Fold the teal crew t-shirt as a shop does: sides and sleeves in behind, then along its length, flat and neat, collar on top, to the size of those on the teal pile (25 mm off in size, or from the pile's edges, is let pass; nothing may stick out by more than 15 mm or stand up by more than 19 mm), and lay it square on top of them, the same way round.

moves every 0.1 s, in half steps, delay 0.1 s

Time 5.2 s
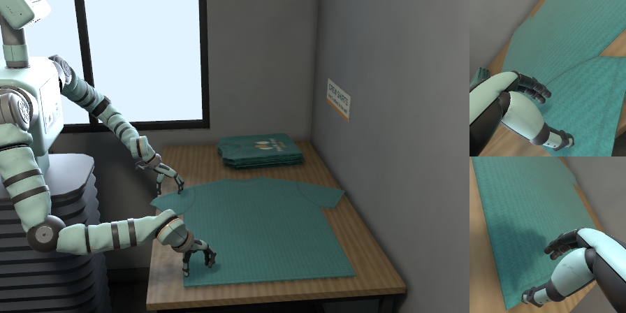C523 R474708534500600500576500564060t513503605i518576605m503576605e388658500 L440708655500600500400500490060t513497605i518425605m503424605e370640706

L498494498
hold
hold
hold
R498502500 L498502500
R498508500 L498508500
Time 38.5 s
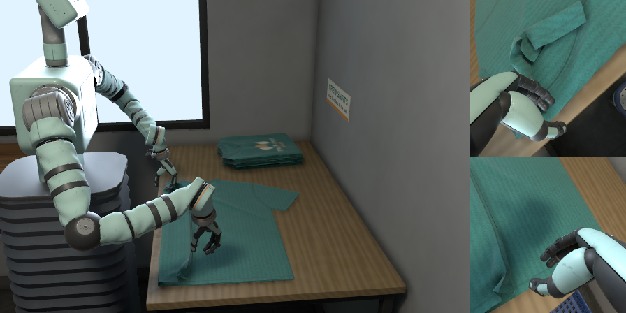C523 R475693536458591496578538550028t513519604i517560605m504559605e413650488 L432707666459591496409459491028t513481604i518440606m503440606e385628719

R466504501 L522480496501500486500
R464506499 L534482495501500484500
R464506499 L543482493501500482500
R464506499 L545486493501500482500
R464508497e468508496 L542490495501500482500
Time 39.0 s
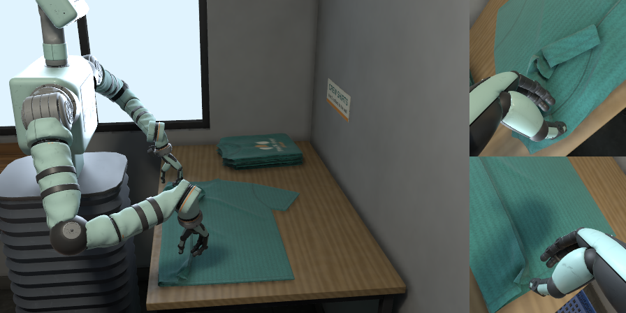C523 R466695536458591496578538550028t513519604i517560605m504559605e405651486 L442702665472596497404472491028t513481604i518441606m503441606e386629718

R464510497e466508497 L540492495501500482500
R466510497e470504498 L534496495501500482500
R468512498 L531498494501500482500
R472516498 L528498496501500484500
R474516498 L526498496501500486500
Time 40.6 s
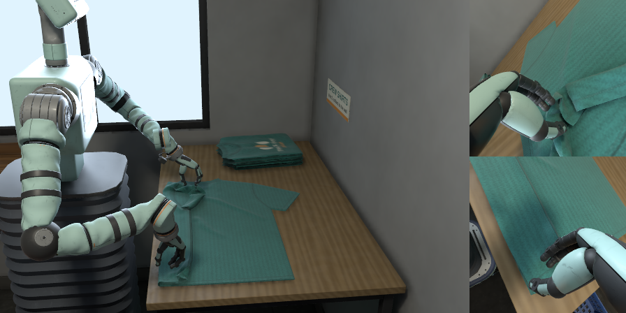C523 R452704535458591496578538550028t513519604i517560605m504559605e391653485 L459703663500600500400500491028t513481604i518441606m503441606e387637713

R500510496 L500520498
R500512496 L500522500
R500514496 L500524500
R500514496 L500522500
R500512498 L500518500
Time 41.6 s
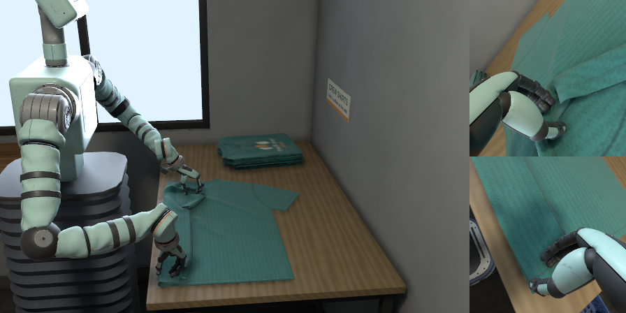C523 R452710534458591496578538550028t513519604i517560605m504559605e390654487 L460713663500600500400500491028t513481604i518441606m503441606e387642709

R500498500 Lt500498500i500503500m500503500
R504498498 Lt500495500i500506500m500506500
R510496497
R514496495 Lt500495500i500506500m500506500
R516498495 Lt500496500i500506500m500506500
R518498495e514504507 Lt500496500i500506500m500506500
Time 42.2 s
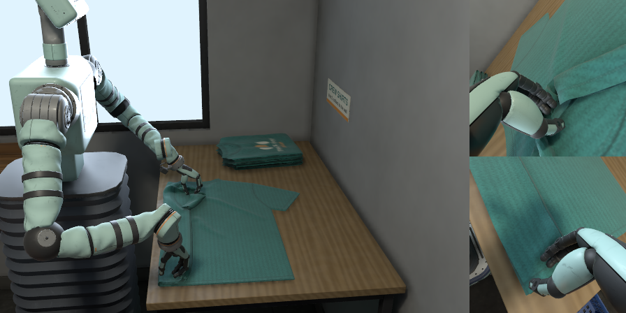C523 R455710533458591496578538550028t513519604i517560605m504559605e393654487 L460713663500600500400500491014t513475605i518448606m504448606e387641710

R521498494e514504507 Lt500496500i500506500m500506500
R521498494 Lt500495500i500507500m500506500
R523498494 Lt500495500i500507499m500506499
R523498494 Lt500495500i500507498m500506499
R525498492 Lt500495500i500506498m500506499
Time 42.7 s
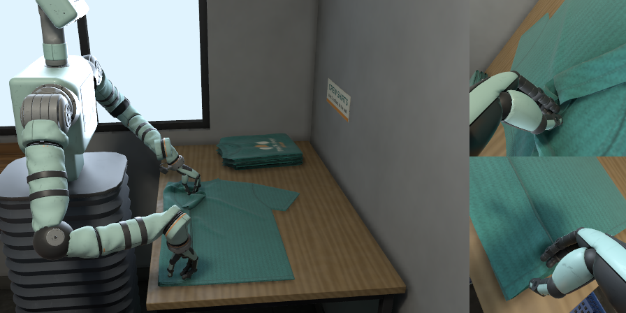C523 R462710531458590496578538550028t513519604i517560605m504559605e398654488 L460713663500600500400500491000t513469605i518458605m503457605e387642710

R523498492 Lt500495500m500505500
R521496494 Lt500494500
R518498495 Lt500493499
R518498495 Lt500492499
R514496495 Lt501484494i499508497m501505497
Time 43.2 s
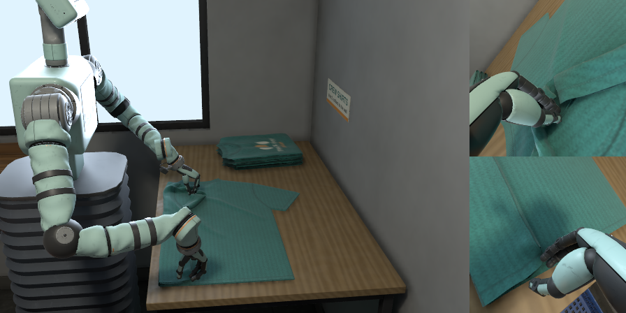C523 R467711530458590496578539550028t513519604i517560605m504559605e402654489 L460713663500600500400500491000t513466606i518459605m503461606e387642710

R510496497 Lt504470485i497517492m501510494
R506498498 Lt506458474i496527484m502514491
Li495527483
hold
Lt507465477i496524485
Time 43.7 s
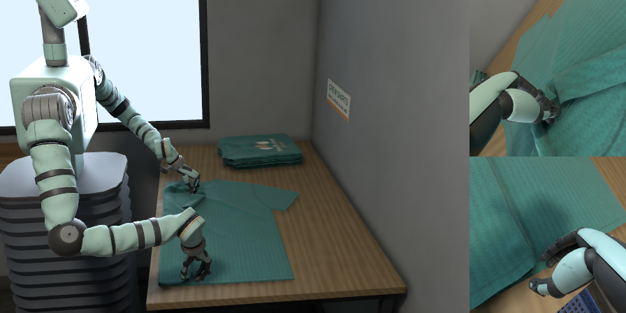C523 R470711529458591496578538550028t513519604i517560605m504559605e404654490 L460713663500600500400500491000t511457603i518461604m503463605e387642710

Lm502512492
R498496500
R502486498 L500492500
R506478498 L502486500
R508470499 L504480498
R512466497 L504478498
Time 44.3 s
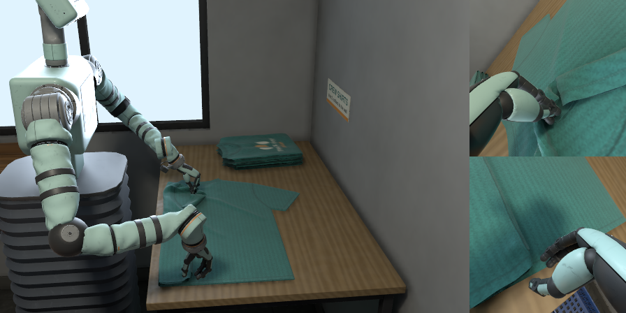C523 R471707529458591496578538550028t513519604i517560605m504559605e406652488 L461710663500600500400500491000t512456603i518461605m503463605e388641710

R512462497 L504476498
R512462497 L504476500
R510468499e512494497 L504480500t501507502i500498501m500495501e510488507
R508476499 L502486500
R502486500 L502490500t501506501
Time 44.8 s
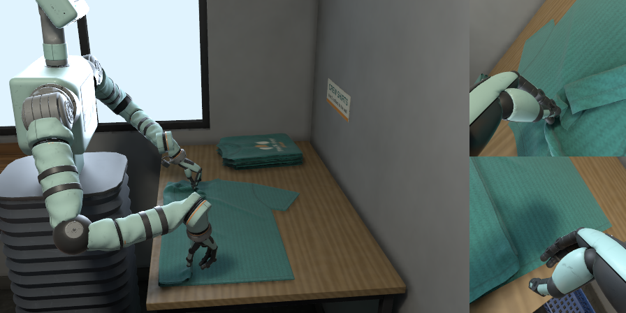C523 R474699528458591496578538550028t513519604i517560605m504559605e409650487 L462706663500600500400500491000t512458604i519458606m503462605e389639711

R500492500 Lt500505500i500501500
R498496500 Lt500501499i499503499m500498501
Lt500499498i499505498m500498500
Lt499499499i500504499m499498501
Lt499501500i500502500m499497501
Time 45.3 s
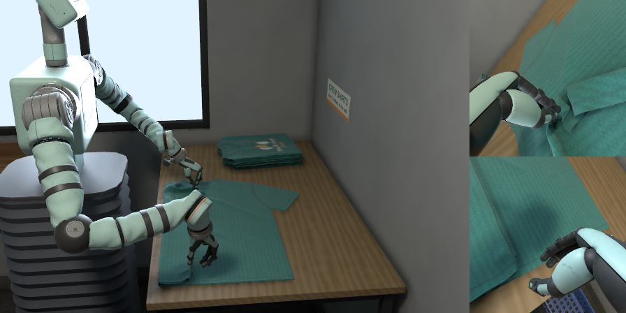C523 R475698528458591496578538550028t513519604i517560605m504559605e410650486 L463705663500600500400500491000t512460603i519458606m504462604e390638712

Lt499501500
Lt499502500
Lt499501499
L492498499500500498500i500502500
L480498497501500492500
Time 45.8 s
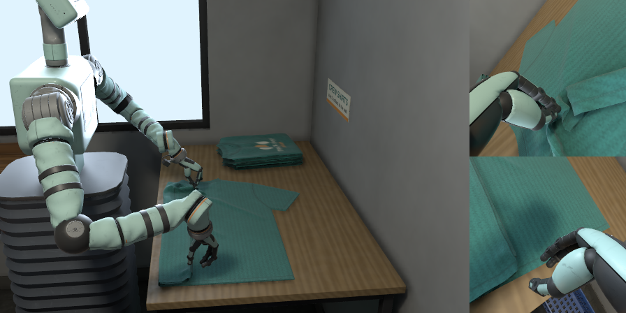C523 R475698528458591496578538550028t513519604i517560605m504559605e410650486 L462705663500600500400500491000t512460602i520457606m503462604e389638712

L470500496501500486500
L462506495501500484500i500501500
L461512491501500482500t498501500
L465516491501500484500m499497502
L471520492501500488500
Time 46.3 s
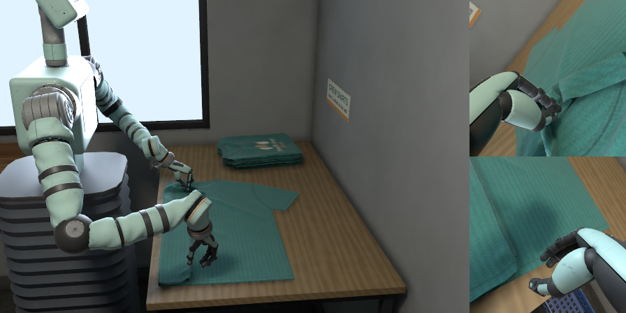C523 R475698528458591496578538550028t513519604i517560605m504559605e410650486 L454708661514599501401515491000t512460601i520457606m503461604e377642710

L479526492i500501500
L484524495
hold
hold
hold
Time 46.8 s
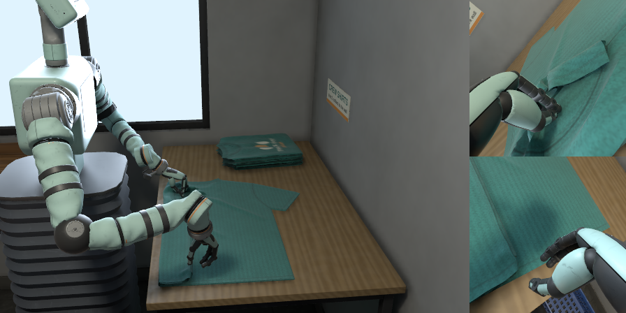C523 R475698528458591496578538550028t513519604i517560605m504559605e410650487 L450713660517599502402517491000t512461601i520458606m503461604e373645708

L504498500
L510498501
L514496501e516498501
L518496501e520498501
L522496502
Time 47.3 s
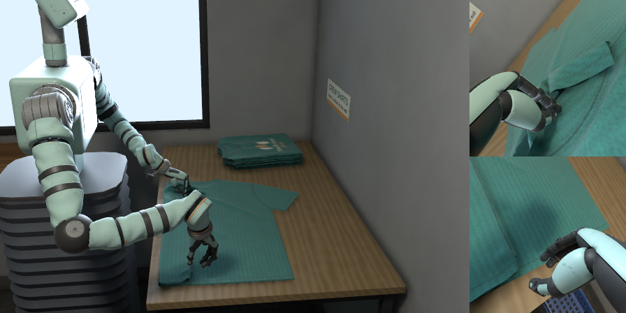C523 R475698528458591496578538550028t513519604i517560605m504559605e410650487 L453713660517599502402517491000t512461601i520458606m503461605e375645708

L522498500
L522498500
L524496502
L528496502t499493498i499507497m500504499
L528498502t502478491i497516492m501509496
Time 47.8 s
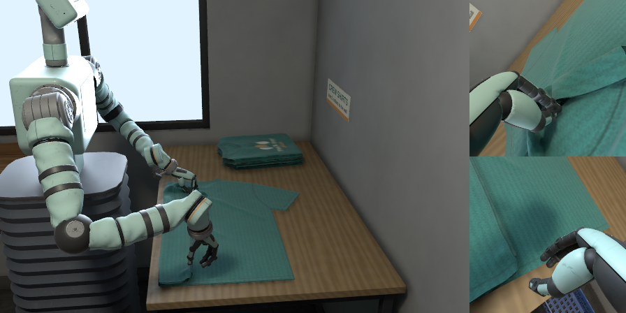C523 R475698528458591496578538550028t513519604i517560605m504559605e410650486 L460713660517599502402517491000t512461601i520458606m503461604e381646707

L528498502t505467481i495523486m502513493
L528496502t505466480i496522486m502513492
L530496502t505467479i498523485e526498496
L528496500t506468479e526496496
L526496500e524498496
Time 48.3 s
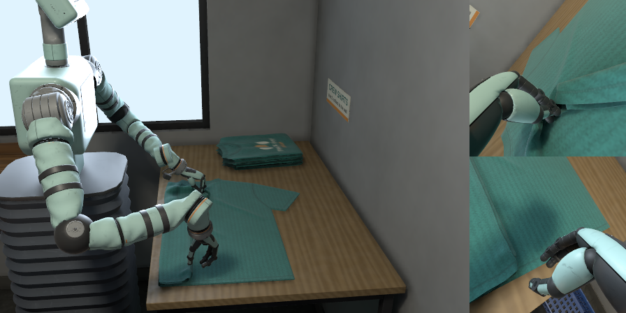C523 R475698528458591496578538550028t513519604i517560605m504559605e410650487 L469713661517599502402517491000t511455602i518461604m503462605e388646705

L526498502i497523485
L524498502i496523485m502514491
L522496502
L520498501t507471480
L518498501
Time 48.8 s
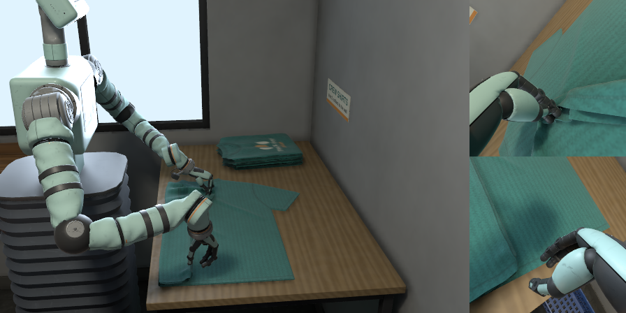C523 R475698528458591496578538550028t513519604i517560605m504559605e410650486 L476713661517599502402517491000t511452601i518463603m503463605e394646704

L514496501i496521486
L510498501t507476483m501507495
L506498500
hold
hold
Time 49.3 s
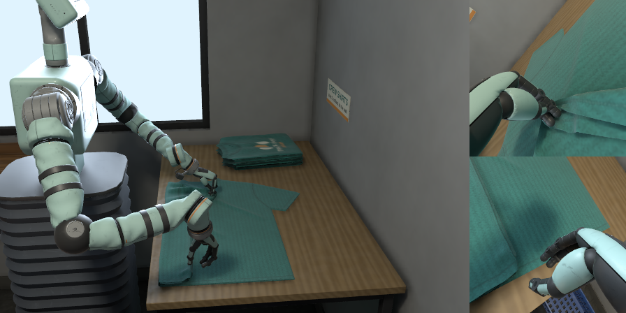C523 R475698528458591496578538550028t513519604i517560605m504559605e410650486 L479713661517599502402517491000t511448599i518464603m504468601e396646703

hold
L504496500500500504500
L510496499499500510500
L514498499499500514500
L518498499499500518500
L520498497499500520500
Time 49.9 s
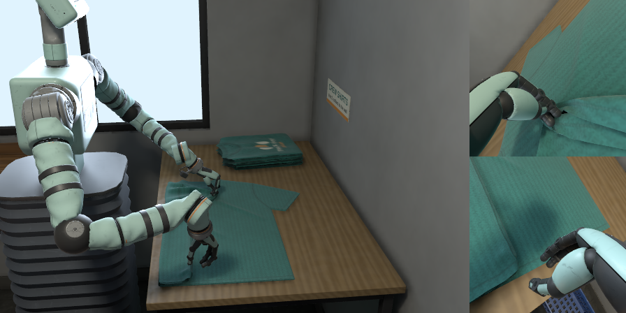C523 R475698528458591496578538550028t513519604i517560605m504559605e410650486 L482713661507600501401507491000t511448599i518464603m504468601e402644703

L520498497497500520500i496520487m501506496
L520498497497500520500
L518496499499500518500e545478489
L514496499499500516500e539482491
L510496499499500512500
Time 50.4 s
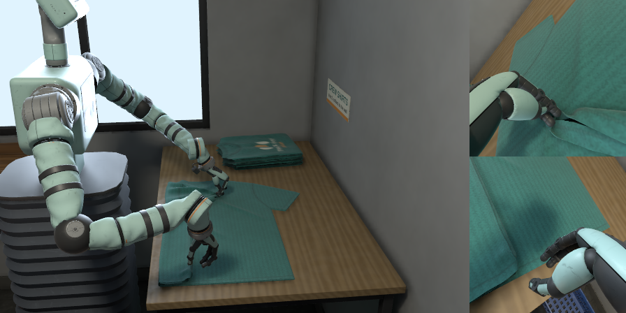C523 R475698528458591496578538550028t513519604i517560605m504559605e410650486 L487714661489599499401489491000t511448599i518463603m504468601e413639700

L506498498500500506500
L502496500500500502500
hold
hold
hold
hold
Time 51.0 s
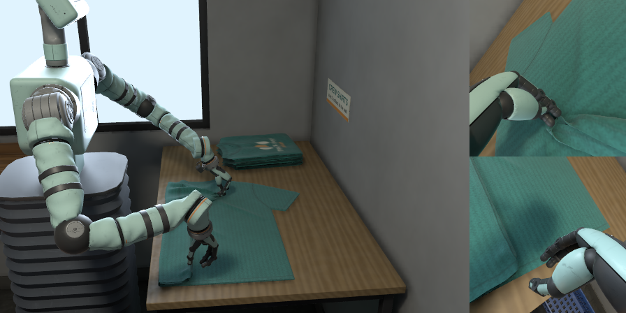C523 R475698528458591496578538550028t513519604i517560605m504559605e410650486 L488714661486599499401486491000t511448599i518463603m504468601e415638699

L498498502
hold
hold
hold
hold
hold
hold
Li496521486
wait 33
L508498499
L520498497
L526498496
L528498496
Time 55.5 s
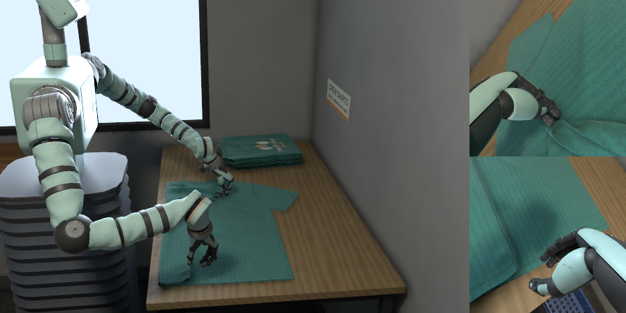C523 R475698528458591496578538550028t513519604i517560605m504559605e410650486 L492714660486599498401486491000t511448599i518464603m504468601e418638697

L526498496
L524496496
L518490497
L510484495
L504474494t502516505i500494503m499490504
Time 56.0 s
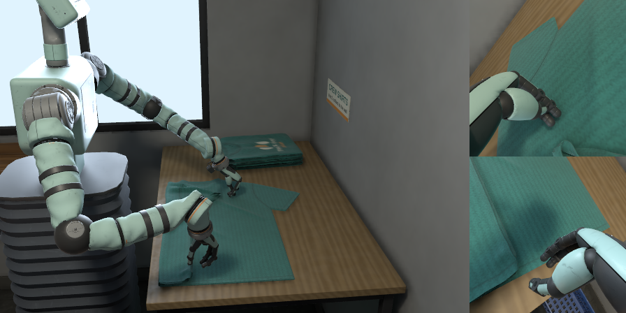C523 R475698528458591496578538550028t513519604i517560605m504559605e410650486 L498713659486599498401486491000t511448599i518464603m504468601e422638694

L498466496
L484468495t501515505i501495502
L472474494t500513505i501499500m498491503
L461478491t500511505i501499499
L451482490m498491503
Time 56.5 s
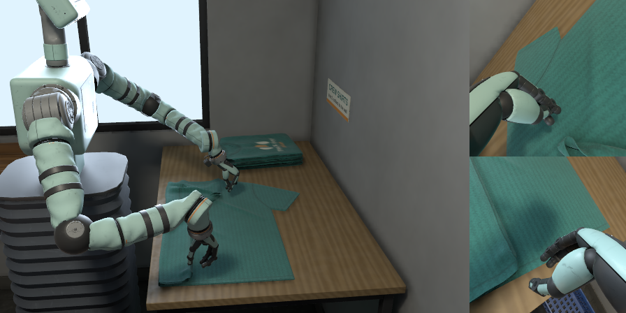C523 R475698528458591496578538550028t513519604i517560605m504559605e410650486 L493705657486599499401486491000t511452601i519460605m504466601e419636698

L447486488t500510504i501499499
L447490490t499509503m498493503e476496520
L448494492i501499500
L450498492i501499501
L452502492m499495503
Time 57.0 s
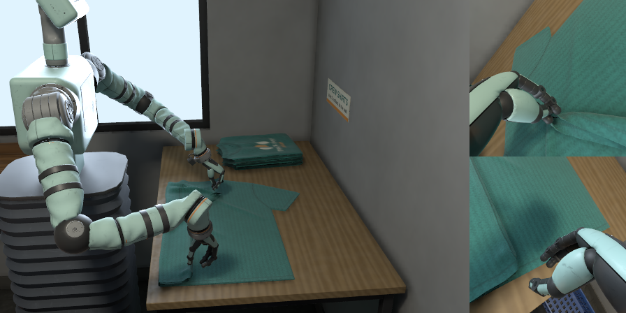C523 R475698528458591496578538550028t513519604i517560605m504559605e410649486 L480704655487599499401487491000t512452601i520460603m503463601e413636703

L450506492t498509503m499495503
L452506494
L458508495i501499501
L462510495
L468510496t497508502
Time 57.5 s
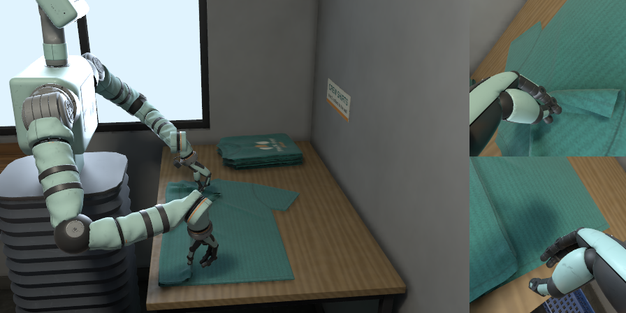C523 R475698528458591496578538550028t513519604i517560605m504559605e410650486 L468706653486599499401486491000t512453601i520460604m503463601e405638706

L476510494t497508502
L482512495
L486516495
L490520495i501498501
L492520495m499495503
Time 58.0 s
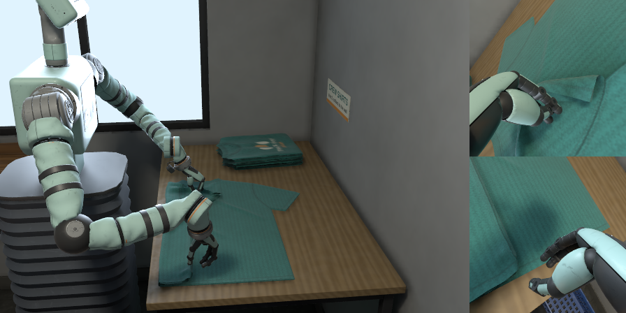C523 R475698528458591496578538550028t513519604i517560605m504559605e410650486 L463711651486599498401486491000t512453600i521460604m503464601e401641705

L494516496
L496508496t496508502
hold
Lt498499501i500505498m500501502
Lt500485494i498514493m500505500
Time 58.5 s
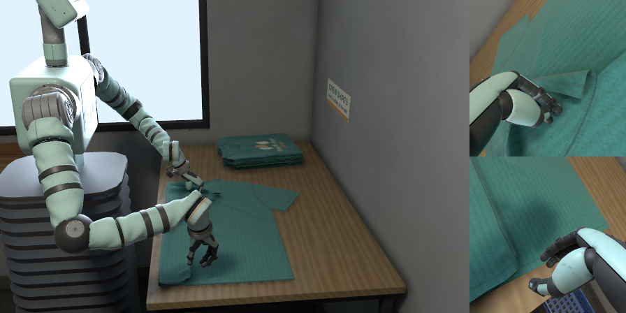C523 R475698528458591496578538550028t513519604i517560605m504559605e410650487 L462714650486599498401486491000t512454600i521460605m504464600e401643704

Lt503473484i495520488m501509497
L502498496t503473481i496520487m501509495
L507498492t505472481i499521487
L509498491i499520487e517500493
L509496489t502506502i502499500m499493502
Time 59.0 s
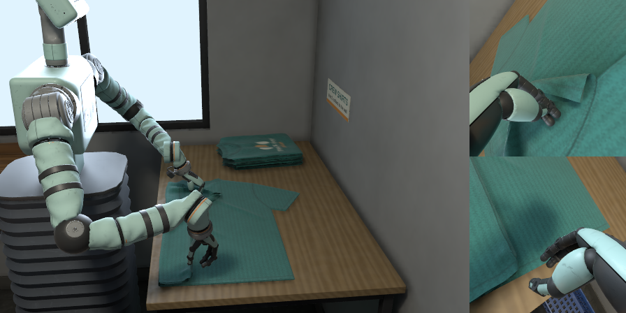C523 R475698528458591496578538550028t513519604i517560605m504559605e410650486 L464714649486599499401486491000t510450600i517464603m504468601e402643703

L509496487t501512504i502495502m498490503
L511496485t501510504i502496501m498491503
L511498485t502489495i499511494m500503500
L511498485t504476485i497521487m500507497
L513496483t505473482i497522486m500508497
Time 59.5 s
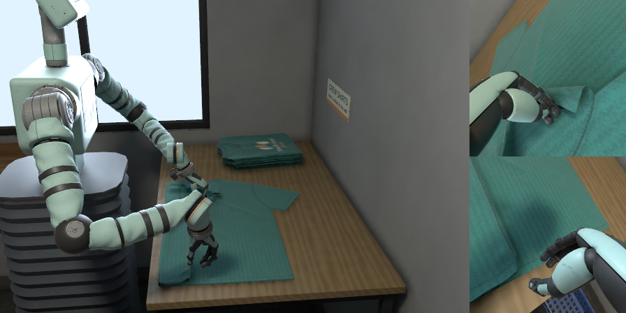C523 R475698528458591496578538550028t513519604i517560605m504559605e410650486 L467714645486599499401486491000t510452601i516464602m504467600e406644700

L513496481i499520487
L515498481t506474482m500507497
L516498479
L516496477t507475482i497520487m501507496
L516496477i497520488
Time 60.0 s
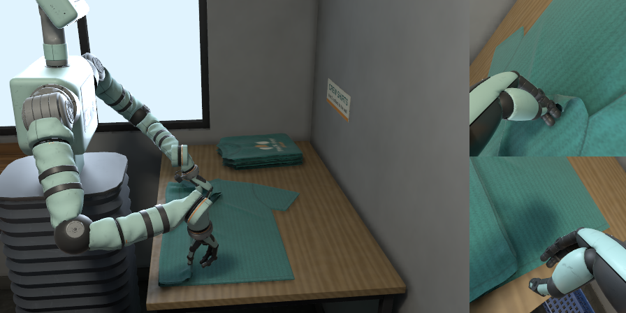C523 R475698528458591496578538550028t513519604i517560605m504559605e410650486 L472714639486599499401486491000t511449600i517465602m504468601e410646694

L516498475
L516498473
L516496473i496522485
L518496473
L518498475
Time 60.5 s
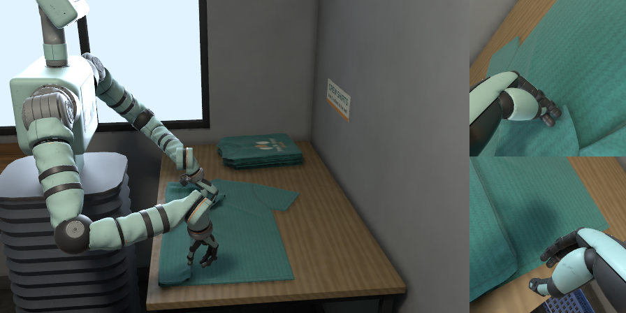C523 R475698528458591496578538550028t513519604i517560605m504559605e410650486 L477714632486599499401486491000t510448599i517465602m504469601e415648687

L516498477t508477484i497519487
L516496477e522496478
L518494479
L517488483
L517480483t508477483
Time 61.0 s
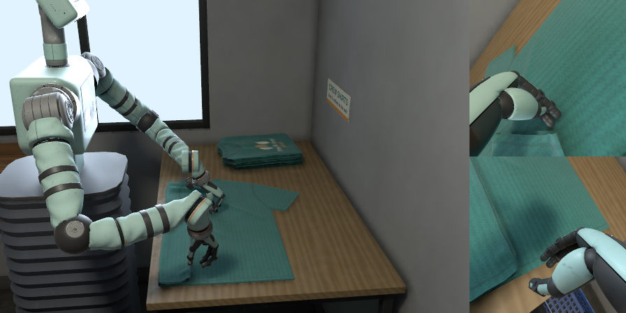C523 R475698528458591496578538550028t513519604i517560605m504559605e410650486 L482713626486599499401486491000t510447599i517465602m504469601e419648682

L517474489
L514472495t503516505i500493503m499490504
L514474499t502517505i501492503m498489504
L514474501t502516504i501493502
L514476503t501514504i501498501m498491503
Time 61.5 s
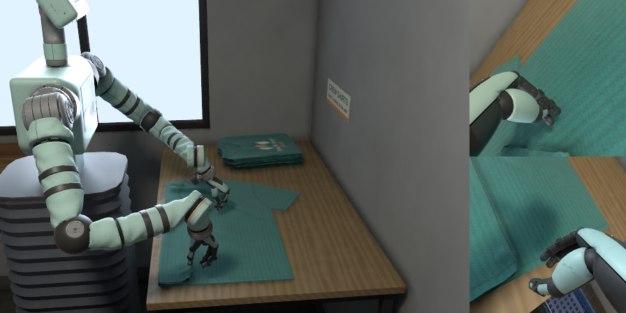C523 R475698528458591496578538550028t513519604i517560605m504559605e410650486 L487706624486599499401486491000t511450599i518460605m504467600e424646680

L514478505t501512505i501498500
L514478505t500511506i501498500
L512476505i501497500m497491504
L512478507i502497500
L511480509t499511505i502497500m498493503
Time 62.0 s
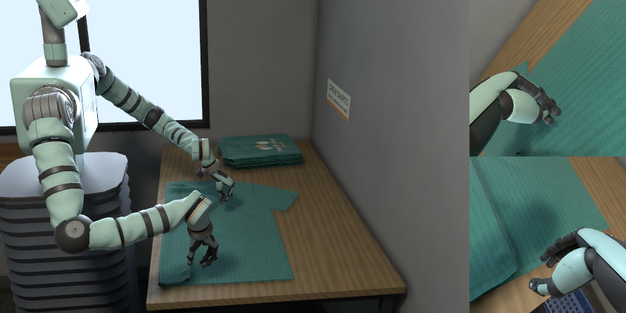C523 R475698528458591496578538550028t513519604i517560605m504559605e410650486 L491701625486599499401486491000t511451600i519462603m503464600e426643680

L509480509i502496500
L509480509m498494502
L507482509
L505484510m499495502
L505486510t498509503
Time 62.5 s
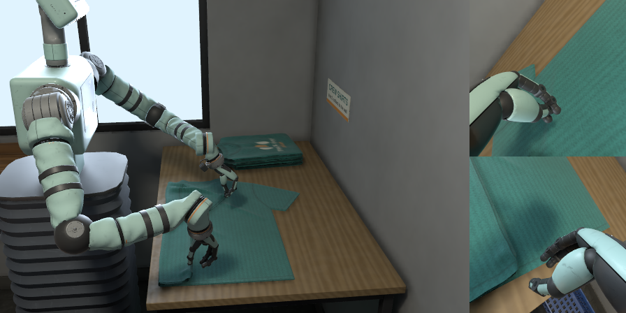C523 R475698528458591496578538550028t513519604i517560605m504559605e410650486 L494697627486599498401486491000t512452601i520461602m503462601e427641681

L505488508
L502492506t497509503i502498501
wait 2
Li501498501
Rt500497500i500503500m500503500 L500496502t497509503m500497500
R508494503498504496500t500495500i500505500m500505500 L503496508500500498500t497516504i501496501m499492502
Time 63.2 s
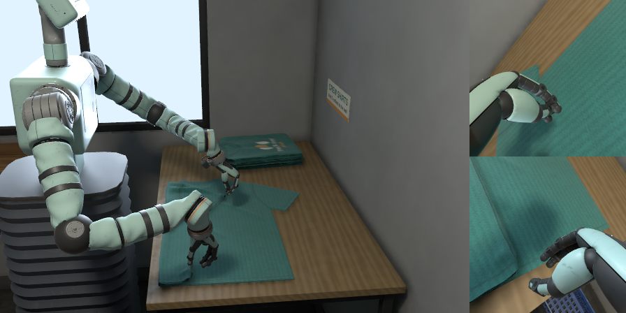C523 R475698528458591496578538550028t513519604i517560605m504559605e410650486 L495695629486599499401486491000t512453601i521460602m503461601e428640682

R518492505498510494500m500505500 L507494517500500496500t497525505i501483503m500480503
R524492506499514492500 L510494525500500494500t496534504i502476502m499474503
R527490508497518488500 L514494529501500492500i501478501m499481501
R531488508495520486500 L518492533501500492500t499516500i500487500m501488501
R535486509495522486500 L519490536501500492500t501506499i499495500m501495501
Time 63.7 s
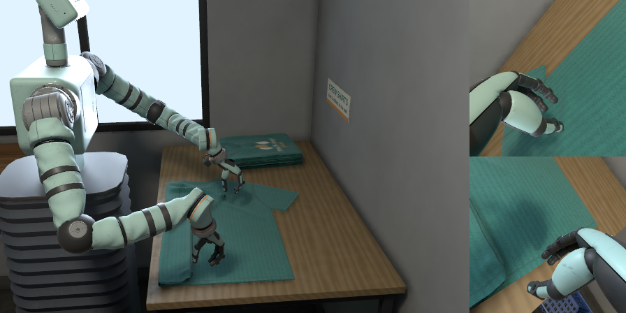C523 R481697529465593499586533539038t513514604i517565605m504565606e411651489 L499694634491600499401491491034t509484606i523437605m502438603e427639686

R539486509497522486500 L519492538501500490500t502502499i498499500e499486520
R541488511497524484500 L521492540501500490500i497500500
R541486511495526484500 L523490542501500490500t502500500i497500500m500500501
R541486511495526484500 L523490542501500488500m500501501
R541486511495524484500 L521492542501500488500i499501500
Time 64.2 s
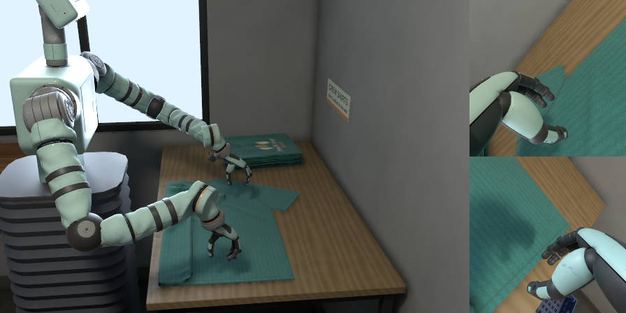C523 R493694532478597502596521517038t513514604i517565605m504565606e415653494 L505693645500600500400500491040t511487605i520434605m503434604e426636691

R541486511495524484500 L521492542501500490500
R539488509495524484500 L521490540501500490500i499501500
R537488509495522484500 L519490536501500490500t501499500
R531490510495520486500 L516492531501500490500
R527490508497518488500 L514494529501500492500
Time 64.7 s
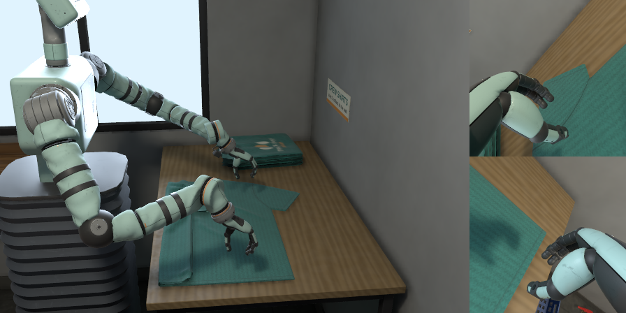C523 R505692535493600502600507494038t513514604i517565605m504565606e420655502 L512691656509600501401509491039t512487605i518435605m503435605e424634695

R524490506497516490500 L512494525500500494500i500500501
R520492505497512492500 L511492519500500494500
R510494503498506494500 L505494510
hold
hold
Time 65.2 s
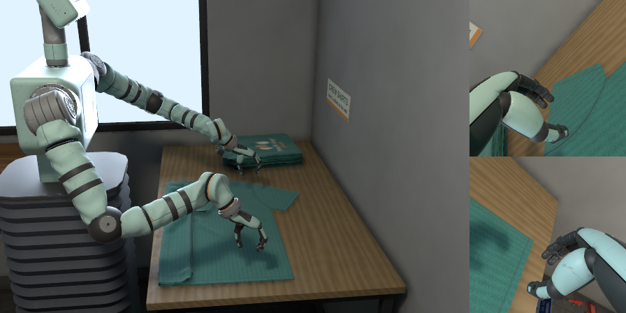C523 R511690536500600500599500483038t513514604i517565605m504565606e422656506 L515690661514599501401514491038t512486605i518435606m503435605e424633696

R498498500
hold
hold
B504500500
B516500499
B527499497
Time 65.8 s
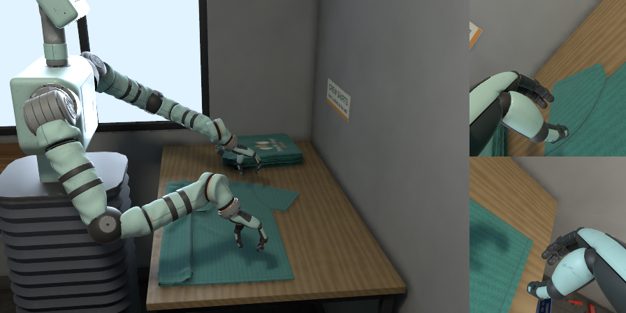C523 R512690536501600500599499483038t513514604i517565605m504565606e425656506 L516690661514599501401514491038t512486605i518435606m503435605e427633696

B531499497
B525500498
B512500499
hold
hold
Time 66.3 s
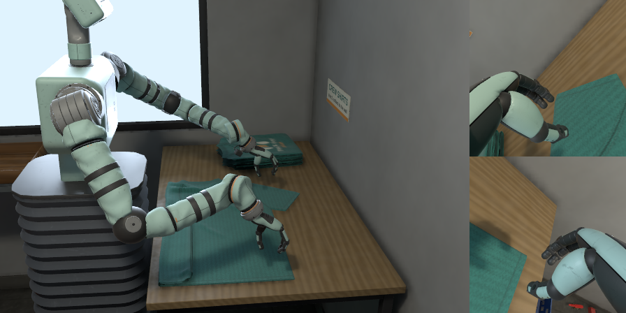C523 R526692536499600500598501483038t513514604i517565605m504565606e434656506 L531692661513599501401513492038t512486605i518435606m503435605e437633697

hold
hold
hold
hold
hold
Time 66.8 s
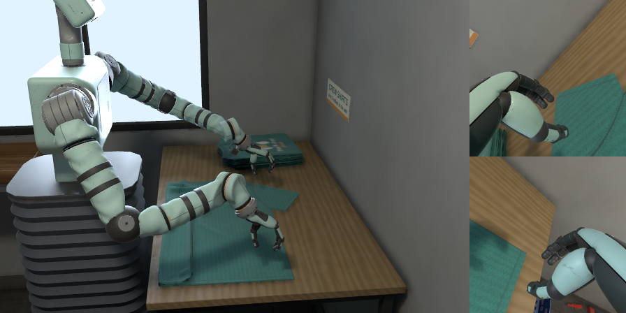C523 R524691536500600500598500483038t513514604i517565605m504565606e434655506 L528691661514599501401514492038t512486605i518435606m503435605e437633696

hold
hold
L496494500
hold
R502498500e506506500 Le504504500
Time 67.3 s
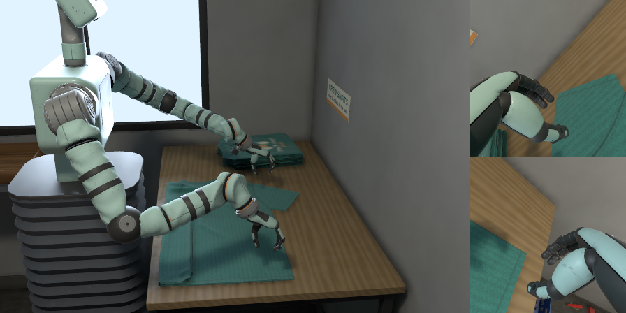C523 R523690536500600500598500483038t513514604i517565605m504565606e434656506 L528690661514599501401514492038t512486605i518435606m503435605e437633697

Re504512500
R498496500e506516500 L498496500e502512506
Re506518500 Le503512508
R496494500e508524501 L496494500e505514510
R498494500e510526501 Le505518510
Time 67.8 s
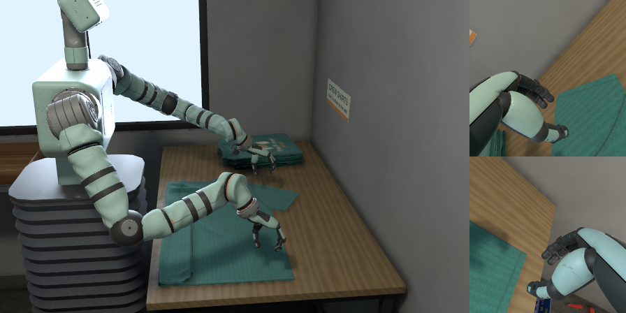C523 R523690536500600500598500483038t513514604i517565605m504565606e435660506 L528690661514599501401514492038t512486605i518435606m503435605e438636699

Re512528501 Le505520510
Re512532501 Le507520513
Re514536501 Le509522515
R498494500e516538501 L498494500e509524515
Re518538503 Le509526515
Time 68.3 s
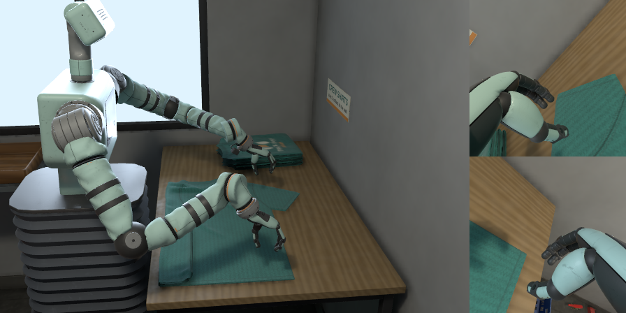C523 R523690536500600500598500483038t513514604i517565605m504565606e438670506 L528690661514599501401514492038t512486605i518435606m503435605e439642703

Re520538505 Le509524513
Re520538505 Le511524513
Re522538507 Le511524513
Re524540508 Le511524513
Re525540510 Le513526513
